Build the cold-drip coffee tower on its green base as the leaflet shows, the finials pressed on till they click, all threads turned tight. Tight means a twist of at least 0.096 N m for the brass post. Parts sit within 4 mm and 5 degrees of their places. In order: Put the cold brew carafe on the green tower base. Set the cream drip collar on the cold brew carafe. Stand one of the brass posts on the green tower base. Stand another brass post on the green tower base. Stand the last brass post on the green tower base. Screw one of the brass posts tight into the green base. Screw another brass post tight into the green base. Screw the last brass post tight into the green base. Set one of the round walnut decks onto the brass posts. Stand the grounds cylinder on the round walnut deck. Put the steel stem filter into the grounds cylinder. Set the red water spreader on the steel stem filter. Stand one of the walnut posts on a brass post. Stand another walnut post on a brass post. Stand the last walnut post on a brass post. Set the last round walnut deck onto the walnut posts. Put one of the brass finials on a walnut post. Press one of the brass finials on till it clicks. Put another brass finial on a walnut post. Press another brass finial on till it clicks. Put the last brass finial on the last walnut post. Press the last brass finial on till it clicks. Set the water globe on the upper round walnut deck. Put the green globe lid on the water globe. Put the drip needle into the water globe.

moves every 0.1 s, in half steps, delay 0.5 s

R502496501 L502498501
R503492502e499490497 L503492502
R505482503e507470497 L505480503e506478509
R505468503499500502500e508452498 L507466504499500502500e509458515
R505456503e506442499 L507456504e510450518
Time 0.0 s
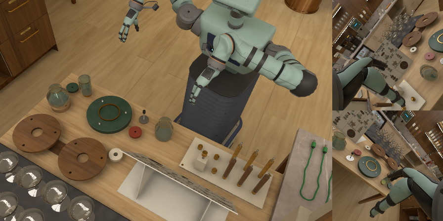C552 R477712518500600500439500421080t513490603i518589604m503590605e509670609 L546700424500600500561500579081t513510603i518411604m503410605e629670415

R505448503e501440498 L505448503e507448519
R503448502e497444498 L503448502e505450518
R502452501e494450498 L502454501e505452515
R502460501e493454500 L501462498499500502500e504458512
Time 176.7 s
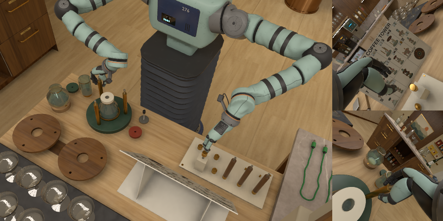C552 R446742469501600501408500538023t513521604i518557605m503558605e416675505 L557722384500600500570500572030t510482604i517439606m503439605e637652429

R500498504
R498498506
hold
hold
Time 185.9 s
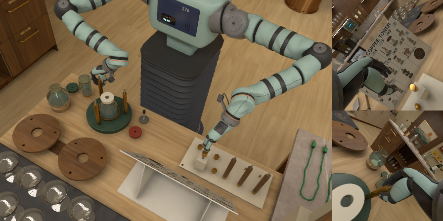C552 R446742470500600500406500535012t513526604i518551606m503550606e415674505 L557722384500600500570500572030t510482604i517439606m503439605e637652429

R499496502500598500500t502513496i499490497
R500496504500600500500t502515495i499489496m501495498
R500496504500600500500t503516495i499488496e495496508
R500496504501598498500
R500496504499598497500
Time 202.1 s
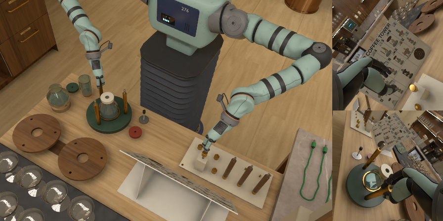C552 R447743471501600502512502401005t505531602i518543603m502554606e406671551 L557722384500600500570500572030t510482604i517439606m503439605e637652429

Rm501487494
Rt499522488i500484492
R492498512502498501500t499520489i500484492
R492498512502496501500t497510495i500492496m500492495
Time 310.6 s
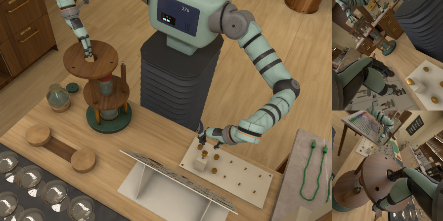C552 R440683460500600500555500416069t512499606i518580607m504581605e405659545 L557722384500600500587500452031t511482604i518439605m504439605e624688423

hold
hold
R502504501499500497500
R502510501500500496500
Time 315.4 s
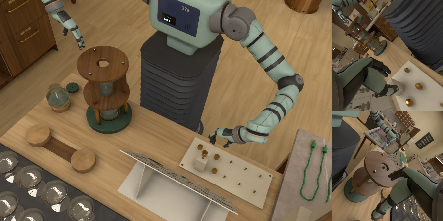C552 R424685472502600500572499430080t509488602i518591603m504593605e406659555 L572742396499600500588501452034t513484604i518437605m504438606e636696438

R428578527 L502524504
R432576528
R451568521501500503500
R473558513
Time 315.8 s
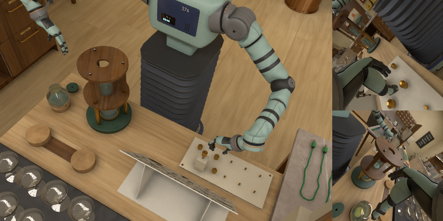C552 R406699478502600500572499430080t509488602i518591603m504593605e407663561 L576761399499600501587501452034t513484604i518437605m504438606e634706445

R488532507
R499508502501500503500
hold
hold
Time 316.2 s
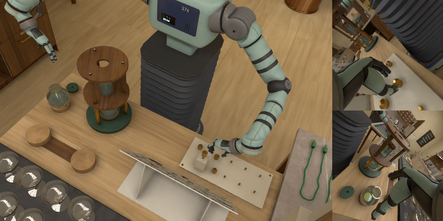C552 R391716484502600500572499430080t509488602i518591603m504593605e408671561 L576766400500600500587500452034t513484604i518437605m504438606e632709446

hold
hold
L502498501
L503498499
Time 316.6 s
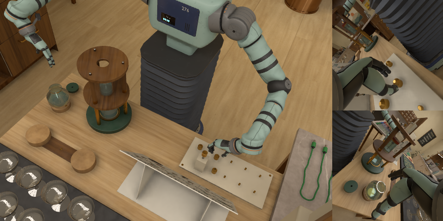C552 R388722485500600500572500431080t509488602i518591603m504593605e408676560 L576766400500600500587500452034t513484604i518437605m504438606e632709446

hold
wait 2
L501512503
L501528503
L502530501
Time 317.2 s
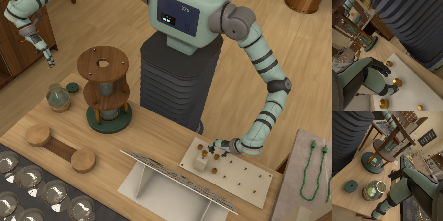C552 R388722485500600500572500431080t509488602i518591603m504593605e408676560 L576766400500600500587500452034t513484604i518437605m504438606e632709446

L502524501e485518505
L500512500
L502502501498502499500
L501498503
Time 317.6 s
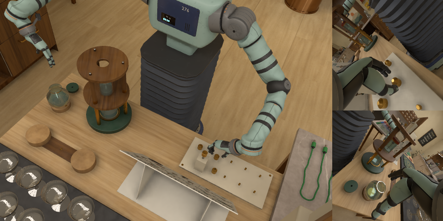C552 R388722485500600500572500431080t509488602i518591603m504593605e408676560 L576769400500600500587500452034t513484604i518437605m504438606e632710446

L501498503500500500500
Lt501494500i500506500m500506500
Lt501491500
Lm500506500
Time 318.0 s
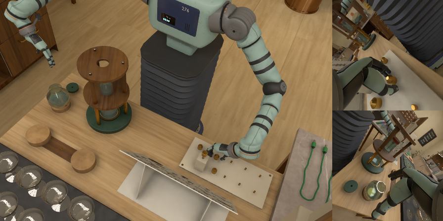C552 R388722485500600500572500431080t509488602i518591603m504593605e408676560 L576773400500600500587500451034t513484604i518437605m504438606e629713447

Li500506500m500506500
hold
hold
Lt500498500i500503500m500503499
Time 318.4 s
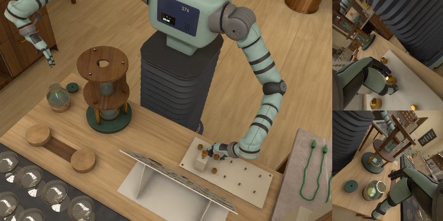C552 R388722485500600500572500431080t509488602i518591603m504593605e408676560 L576774400500600500587500451029t513482604i518440605m504440606e629713447

Lt500496500i500504499m500504498
Lt500494500i500505499m500505498
Lt500493499
Lt500491498i500504498m499504498
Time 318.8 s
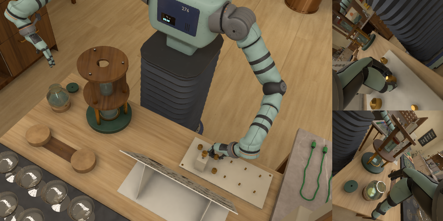C552 R388722485500600500572500431080t509488602i518591603m504593605e408676560 L576774400500600500587500451018t514476605i518445606m504446606e629713447

hold
hold
L502494501
L502490501
L502482501
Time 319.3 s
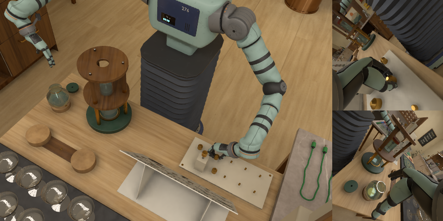C552 R388722485500600500572500431080t509488602i518591603m504593605e408676560 L576773400500600500587500451016t514476605i518447605m503448605e629713447

L502478501
L501484503
hold
hold
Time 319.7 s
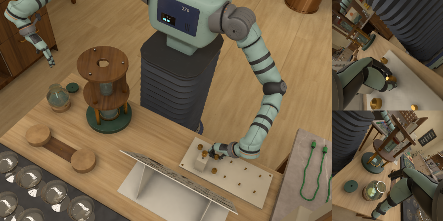C552 R388722485500600500572500431080t509488602i518591603m504593605e408676560 L576773400500600500587500451015t514476605i518447605m502449604e629713447

L500498500
L499492502
L491470506
L477448514500498500500
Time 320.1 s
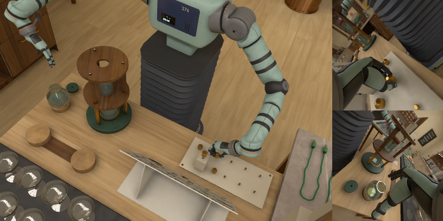C552 R388722485500600500572500431080t509488602i518591603m504593605e408676560 L576770400500600500587500451015t514476605i518447605m502449604e631711447

L456436524500496500500
L439432532500496500500
L431432537502494501500e499492487
L430432539501494503500
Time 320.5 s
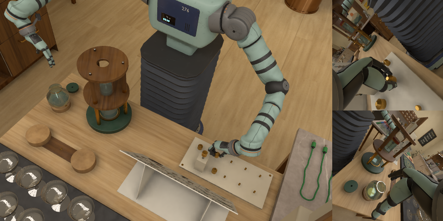C552 R388722485500600500572500431080t509488602i518591603m504593605e408676560 L576769400500600500587500451015t514476605i518447605m502449604e631711447

L429432537501496503500
L429430537502496501500
L430430539502494501500
L430432539501494503500e468492461
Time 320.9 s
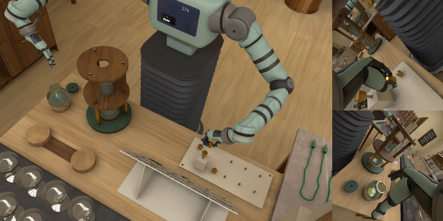C552 R389722485500600500572500431080t509488602i518591603m504593605e408676560 L565755406501600499589499454015t514476605i518447605m502449604e633707445

L430430536501494503500e460494455
L430430536502494501500e451488450
L430432539502496501500e445484446
L430430539501496503500e437480446
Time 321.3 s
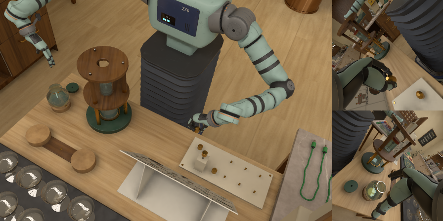C552 R388722485500600500572500431080t509488602i518591603m504593605e408676560 L549740414501600499590499457015t514476605i518447605m502449604e631704439

L429430537501494503500e428478445
L429430537502494501500e421472445
L430430539502496501500e416468449
L430430536501494503500e410462455
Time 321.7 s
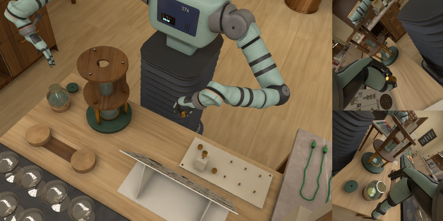C552 R388722485500600500572500431080t509488602i518591603m504593605e408676560 L533725422501600499592499461015t514476605i518447605m502449604e623701429

L430430536501494503500e407458460
L430430539501496503500e403452466
L430430539501496503500e405444475
L430430539502494501500e404444484
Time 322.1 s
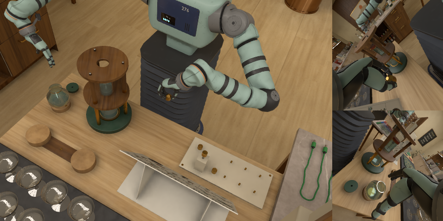C552 R388722485500600500572500431080t509488602i518591603m504593605e408675560 L517711431501600500594499465015t514476605i518447605m502449604e607695417

L428434539500494500500e403446492
L425444540499494502500e404450502
L424462541501494503500e409466513
L426482541501494503500e419482519
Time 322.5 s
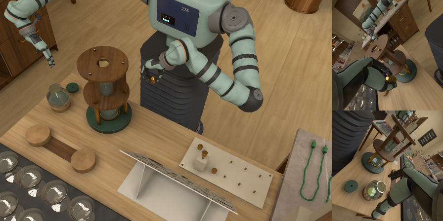C552 R388722485500600500572500431080t509488602i518591603m504593605e408676560 L501696439501600500595499469015t514476605i518447605m502449604e587685408

L446504529e443502518
L469518518501498503500e469518516
L488514507
hold
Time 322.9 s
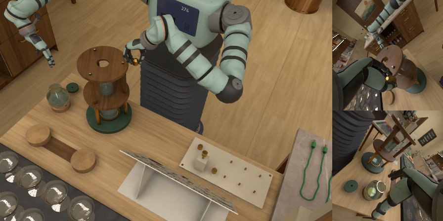C552 R388722485500600500572500431080t509488602i518591603m504593605e408675560 L485684448501600500596499473015t514476605i518447605m502449604e565672406

hold
L503498502499500502500
hold
L502496501
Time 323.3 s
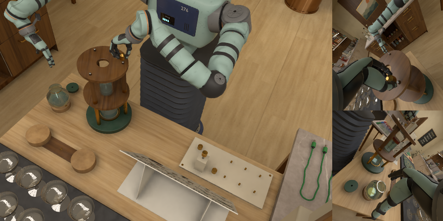C552 R388722485500600500572500431080t509488602i518591603m504593605e408675560 L474685454501600500597499475015t514476605i518447605m502449604e552671410

L502498501501500498500
L504504500502500489500
L506510502504500483500
L503506502502500489500
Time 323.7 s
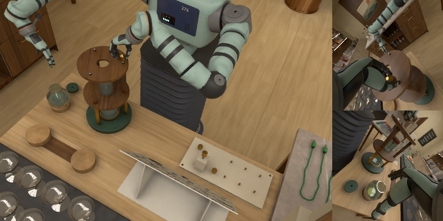C552 R388722485500600500572500431080t509488602i518591603m504593605e408675560 L474686454500600500597500475015t514476605i518447605m502449604e552672410

hold
hold
R503496502
hold
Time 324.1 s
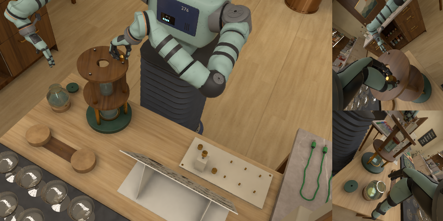C552 R388722485500600500572500431080t509488602i518591603m504593605e408675560 L474687454506600501597495475015t514476605i518447605m502449604e551671410

hold
L504498500
L506498502
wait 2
L503500502501500498500
L503502502
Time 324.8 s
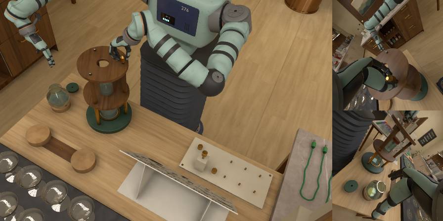C552 R388722485500600500572500431080t509488602i518591603m504593605e408675560 L474688454508600502597492475015t514476605i518447605m502449604e550670410

L502504501
L502506501
L504508500
L504510500
hold
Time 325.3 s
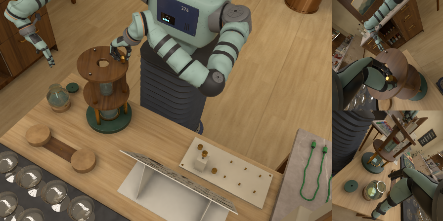C552 R388722485500600500572500431080t509488602i518591603m504593605e408675560 L474688454509600502597492475015t514476605i518447605m502449604e551670410

L503500502
hold
hold
Lt498507500i500494500m500494500
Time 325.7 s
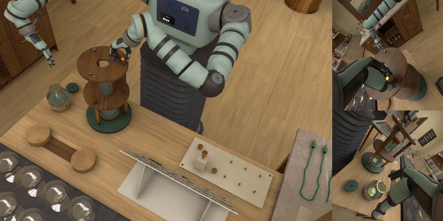C552 R388722485500600500572500431080t509488602i518591603m504593605e408675560 L474690454509600502597492475015t514476605i518447605m502449604e551672410

Lt498511499i499495499m500495499
Lt498512499m500495499
Lt498511499i500493500m500494500
Lt499503500m501492501
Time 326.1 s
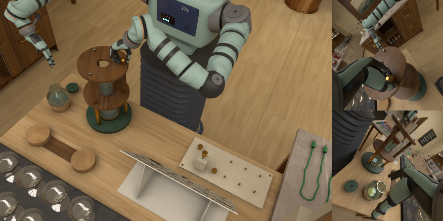C552 R388722485500600500572500431080t509488602i518591603m504593605e408675560 L474691454509600502597492475015t514476605i518447605m502449604e551672410

Lt500499500i501495501
Lt500496500m501496501
Li500500501
hold
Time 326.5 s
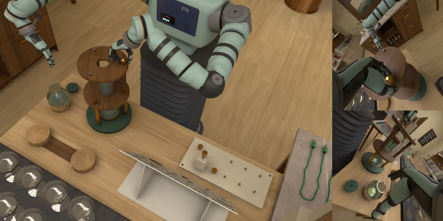C552 R388722485500600500572500431080t509488602i518591603m504593605e408675560 L474691454509600502597492475030t512485604i517442604m502444603e551672410

hold
L503478499t501495500i500505500m500504500
L503462499499500502500i500505500
L503466502496500510500i500505500m500504500
L505478503495500518500t501496500i500505500m500504500
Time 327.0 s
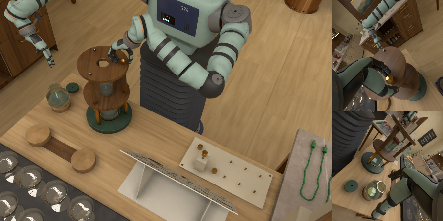C552 R388722485500600500572500431080t509488602i518591603m504593605e408675560 L474691454509600502597492475036t511485604i518436605m503436605e551672410

L506486502t501496500i500505500m500504500e506518499
L504492500500500504500i500505500m500504500e499510502
L503496499t500496500i500505500m500504500
Lt500496500i500505500m500504500
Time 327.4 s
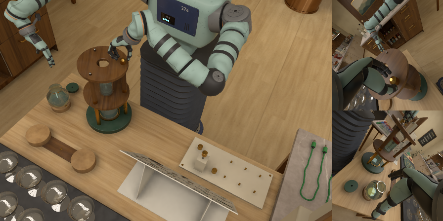C552 R388722485500600500572500431080t509488602i518591603m504593605e408675560 L474686454508600501597493475029t512481604i518441605m503440605e550669410

L502500501t500496500i500506500m500504500
Lt500496500i500505500m500504500
L504502500t500496500m500504500
L504504500t500496500m500505500
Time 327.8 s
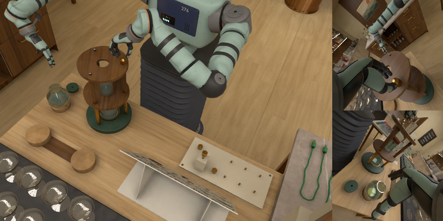C552 R388722485500600500572500431080t509488602i518591603m504593605e408675560 L474684454500600500597500475020t513477604i518446605m503444605e552671410

L504506500t500496500
L503506502t500496499i500503499m500501500
L502508501t500499500i500500499m500501500
L502512501t500496499i500503499m500501500
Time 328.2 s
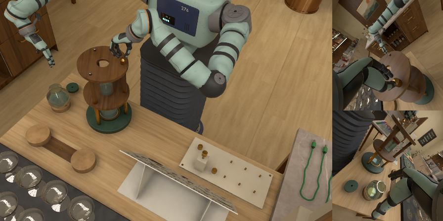C552 R388722485500600500572500431080t509488602i518591603m504593605e408675560 L474685454500600500597500475010t513473604i518452606m503449605e552671410

L504516500t500495498i499504499m500502499
L504520500
L503520499
hold
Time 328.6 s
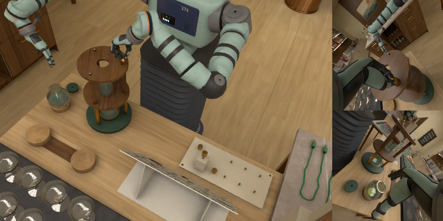C552 R388722485500600500572500431080t509488602i518591603m504593605e408675560 L474687454500600500597500475003t513469604i518454605m503452605e552672410

hold
L503492495t501496499i500502499m501500500
L506466490t501503500i501494500m500494501
L514454474t500513501i501487500m500487501e511472490
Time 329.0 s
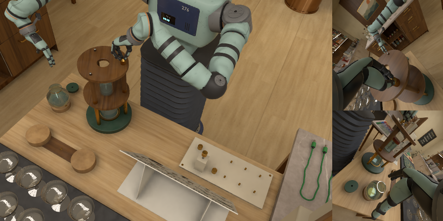C552 R389722485500600500572500431080t509488602i518591603m504593605e408675560 L474687454499600500597501475003t512469604i517455605m503453604e553674410

L526460455t500517502i500482501m500486501e526486488
L540484438t500513501m500489500
L548510424
L551534421i500497500
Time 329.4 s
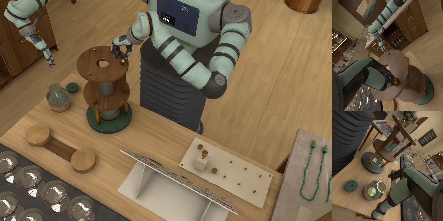C552 R388723485500600500572500431080t509488602i518591603m504593605e408676560 L474686453500600500597500475000t513467603i517456605m503453604e553673410

L552548426
L553560436e567558507
L553566446e564562515
L556570453e566556519
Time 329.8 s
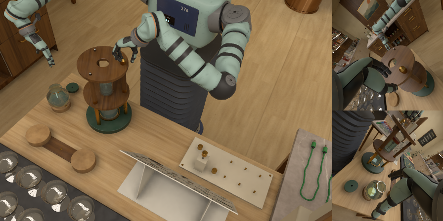C552 R388722485500600500572500431080t509488602i518591603m504593605e408675560 L480681442500600500597500475031t513482605i517439605m503439605e559670407

L560572455e567552521
L562572459e567550526
L563572464e565546532
L565572468e565542536
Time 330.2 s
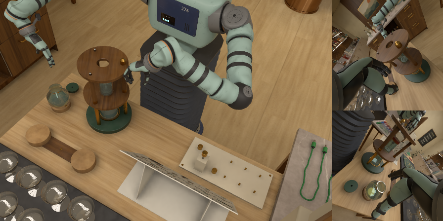C552 R388722485500600500572500431080t509488602i518591603m504593605e408675560 L491693426500600500597500475034t513484605i518437605m503437605e576680406

L568572475e565538539
L572570480e565536544
L573570482
L573570490
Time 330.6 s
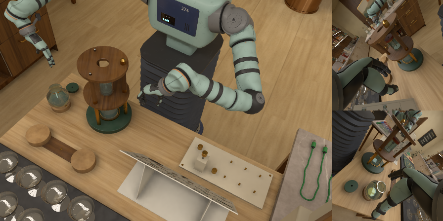C552 R388722485500600500572500431080t509488602i518591603m504593605e408675560 L504709416500600500597500475034t513484605i518437605m503437605e591693411

L575570494
L576568496
L577568502e551522558
L579566506e547520561
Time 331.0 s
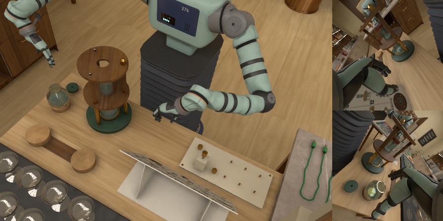C552 R388722485500600500572500431080t509488602i518591603m504593605e408675560 L519726410500600500597500475034t513484605i518437605m503437605e607702420

L579564510
L578564512
L574564514
L556558512
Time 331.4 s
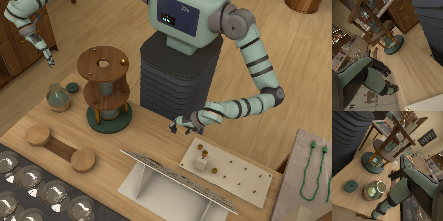C552 R388722485500600500572500431080t509488602i518591603m504593605e408675560 L536742408500600500597500475034t513484605i518437605m503437605e620707432

L532548509
L514526504
hold
hold
